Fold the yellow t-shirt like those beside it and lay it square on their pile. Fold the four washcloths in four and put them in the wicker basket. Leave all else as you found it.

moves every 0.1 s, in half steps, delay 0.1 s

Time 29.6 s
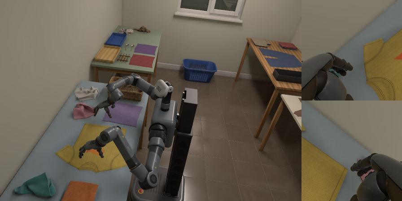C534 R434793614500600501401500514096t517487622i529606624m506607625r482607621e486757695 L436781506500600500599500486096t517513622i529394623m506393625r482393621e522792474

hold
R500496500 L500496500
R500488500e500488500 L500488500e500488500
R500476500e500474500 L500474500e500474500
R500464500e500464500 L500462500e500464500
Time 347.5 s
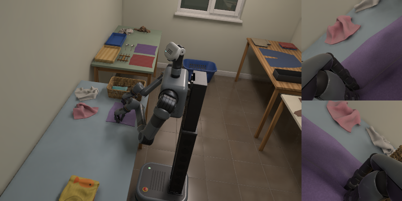C534 R471818686500600499401500514000t516536625i524552625m506553625r487548621e569738725 L463819636500600500599500485000t516465624i524448625m506448625r487452621e516778546

R501480501 L499482499
R500466503 L499466499
R500456500 L499454499
R501450501 L501448499
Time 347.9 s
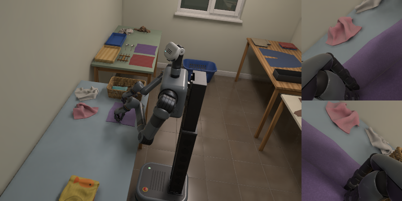C534 R471813686500600499401500514000t516537625i524552625m506553625r487548621e569733727 L463814636500600500599500485000t516465624i524448625m506448625r487452621e516778547

R501444501 L500446500
R500442500 L499442499
R500442500501500499500 L499442499e485492510
R500442500 L499442499e482492513
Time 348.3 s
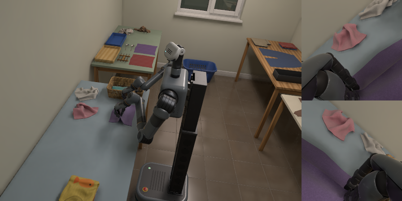C534 R471801687500600500401500514000t516537625i524552625m506553625r487548621e569723730 L463802636500600500599500485000t516465624i524448625m506448625r487452621e514777549

R500444500 L499444499e485494516
R500448500 L501448499e488494516
R500452500 L500452500
R500462500e494448503 L499462499
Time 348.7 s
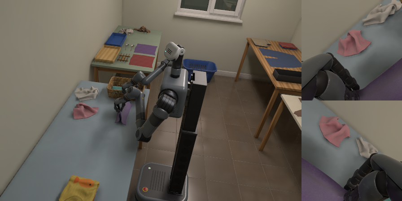C534 R471789687500600500401500514000t516537625i524552625m506553625r487548621e568712731 L463790636500600500599500485000t516465624i524448625m506448625r487452621e511775552

R499470499e492456500 L499470499
R499482499 L500482500
R500494500
hold
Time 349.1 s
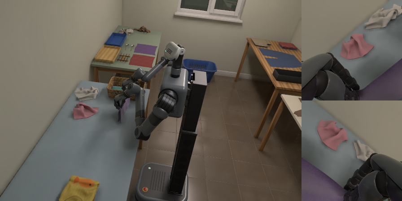C534 R471784686501600500401501515000t516537625i524552625m506553625r487548621e567706731 L463784636500600500599500485000t516465624i524448625m506448625r487452621e510775553

hold
hold
hold
hold
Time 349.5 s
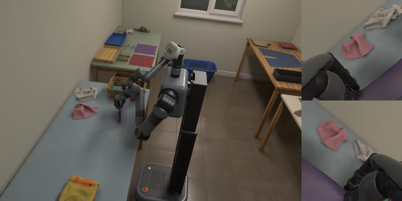C534 R471784686501600500401501515000t516537625i524552625m506553625r487548621e567705731 L463785636500600500599500485000t516465624i524448625m506448625r487452621e510775553

hold
hold
hold
hold
